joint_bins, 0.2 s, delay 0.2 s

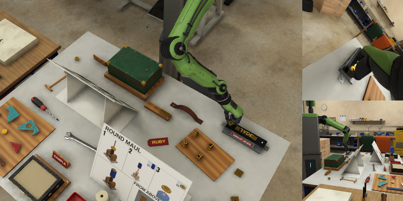R joints -44 61 98 -24 60, 291 -495 867, 0 -19 -98, 99 -14 3, 6, tips 16 32 123, 17 62 125, 6 43 71, -10 40 62. Torso joints 848. Base. Camera 138 -1359 2150, -16 56 -81, 96 27 -1

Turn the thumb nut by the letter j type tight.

137 117 134 88 185 0 127 124 130 127 132 131 128 128 127 128 129 127 128 128 128 128
